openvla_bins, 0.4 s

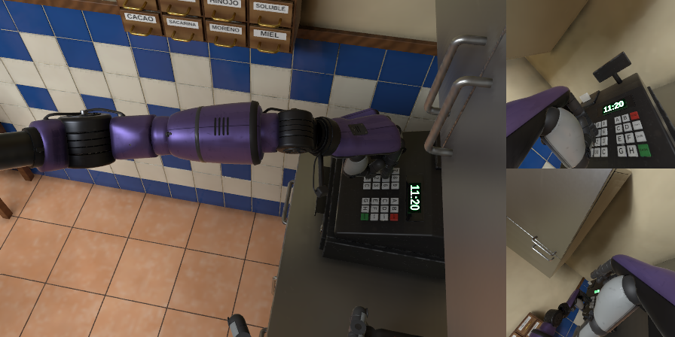R 75 255 763, -4 -78 62, 100 -4 2, 168, tips 26 -18 216, 37 182 218, 7 183 219, -22 184 213, -49 181 180. L 344 9 1229, 38 45 81, -88 43 18, 0, tips 37 -77 140, 30 -82 217, 11 -76 130, -18 -70 115, -39 -68 105. Camera 1196, 0 -58 -81

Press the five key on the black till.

128 128 128 128 128 128 255 128 128 128 128 128 128 128 128 128 128 128 128 128 128 128 113 124 105 129 129 131 0 128 128 128 128 129 128 128 128 128 128 128 128 128 128 128
